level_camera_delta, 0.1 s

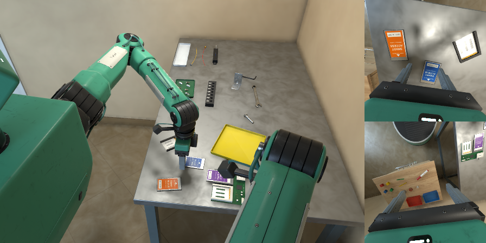R 156 520 273, 0 100 0, 22 0 98, 110. L 1 782 690, -1 100 -2, 16 2 99, 69. Camera 828, -1 66 75, 100 1 0

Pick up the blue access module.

R501500500500500500500 L531501509500503499500
